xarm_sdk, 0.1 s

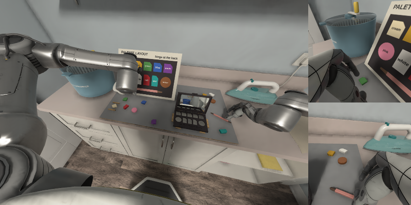R 565 -330 47, 20 41 -89, 89 -45 0, 10, tips 17 32 122, 18 70 123, 7 47 80, -11 44 72. L 555 249 128, 45 -12 -88, -26 -97 0, 23, tips 15 -23 122, 17 -78 124, 7 -47 80, -11 -43 71. Base. Head 11 47. Camera 133 14 528, 67 13 -73, 19 -98 0
right.set_servo_cartesian([564.6, -329.7, 47.4, -179.8, -27.0, 63.0])
right.set_gripper_position(83)
right.move_thumb(16.6, 32.1, 122.1)
right.move_index(18.0, 70.0, 123.3)
right.move_middle(6.6, 46.7, 80.3)
right.move_ring(-10.9, 43.5, 71.7)
left.set_servo_cartesian([555.1, 249.0, 128.4, -180.0, -27.9, -15.0])
left.set_gripper_position(191)
left.move_thumb(15.1, -22.9, 122.3)
left.move_index(17.1, -78.0, 123.8)
left.move_middle(6.5, -46.7, 80.4)
left.move_ring(-11.0, -42.9, 71.1)
base.move(0.0, 0.0, 0.0)
head.move(11.2, 46.8)

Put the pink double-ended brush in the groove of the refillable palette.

right.set_servo_cartesian([557.2, -329.2, 37.2, -179.7, -26.7, 62.7])
right.set_gripper_position(80)
right.move_thumb(16.6, 33.1, 122.1)
right.move_index(17.9, 69.8, 123.4)
right.move_middle(6.5, 46.8, 79.5)
right.move_ring(-10.9, 43.1, 71.6)
left.set_servo_cartesian([555.3, 249.1, 128.3, -180.0, -27.9, -15.0])
left.set_gripper_position(193)
left.move_thumb(15.0, -22.2, 122.2)
left.move_index(17.1, -77.9, 123.8)
left.move_middle(6.5, -46.6, 80.4)
left.move_ring(-11.0, -43.0, 71.0)
